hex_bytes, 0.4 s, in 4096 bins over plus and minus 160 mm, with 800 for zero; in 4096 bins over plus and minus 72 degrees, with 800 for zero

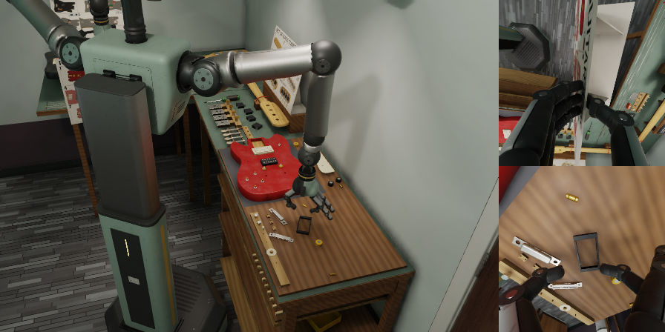R 218 1048 1179, 0 100 -7, 95 -2 -30, 49, tips 0 -34 130, 23 103 129, 0 33 131, -23 102 129. L -599 720 1793, -3 100 7, -42 -8 91, 0, tips 0 9 144, 23 -6 146, 0 -6 146, -23 -6 146. Base. Camera 1122, 1 59 81, 100 -2 0

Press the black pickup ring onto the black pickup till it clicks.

79E84D92B8078007B09C6800800800800800800800800800800800800803806804800800800FFF800800800800800800800800800800800800800800800
